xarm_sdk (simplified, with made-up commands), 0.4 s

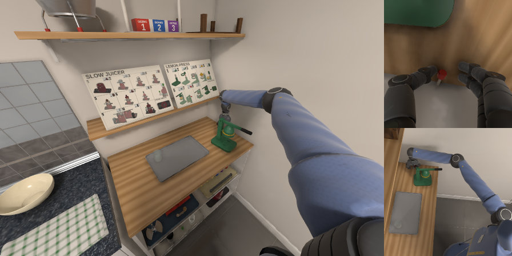R 986 -613 874, 9 -16 -98, 88 48 1, 48, tips 0 -37 177, 15 32 177, -15 35 178. Base. Camera 142 -33 1588, 78 -24 -58, -30 -96 0
arm.set_servo_cartesian([985.9, -613.4, 874.2, 179.7, 10.6, 118.9])
arm.set_gripper_position(269)
arm.move_thumb(0.0, -36.9, 176.6)
arm.move_index(15.2, 32.3, 176.9)
arm.move_middle(-15.2, 35.3, 178.3)
base.move(0.0, 0.0, 0.0)

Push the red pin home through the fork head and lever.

arm.set_servo_cartesian([988.0, -610.0, 873.4, 180.1, 10.2, 119.1])
arm.set_gripper_position(283)
arm.move_thumb(0.0, -36.8, 176.6)
arm.move_index(15.2, 37.6, 178.9)
arm.move_middle(-15.2, 35.2, 177.6)
